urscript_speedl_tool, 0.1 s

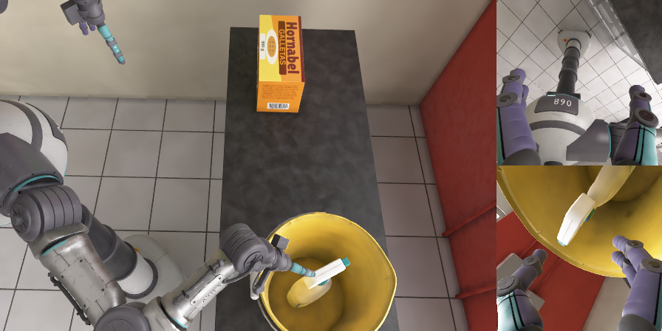R 109 754 166, 61 79 1, -69 53 50, 56, tips 0 -34 96, 8 33 97, -8 33 97. L -244 513 501, 0 100 0, 70 0 -72, 83, tips 0 50 96, 8 -49 97, -8 -49 97. Camera 1077, 2 89 45, 100 -2 0

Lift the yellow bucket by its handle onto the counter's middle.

speedl(in_tool([0.003, 0.044, -0.042, 0.15, 0.07, -0.63]), a=5) # right
rq_move(76) # right
set_thumb([0.000, 0.000, 0.000]) # right
set_index([0.000, -0.009, 0.000]) # right
set_middle([0.000, -0.009, 0.000]) # right
speedl(in_tool([0.000, 0.000, 0.000, 0.00, 0.00, 0.00]), a=5) # left
rq_move(0) # left
set_thumb([0.000, 0.000, 0.000]) # left
set_index([0.000, 0.000, 0.000]) # left
set_middle([0.000, 0.000, 0.000]) # left
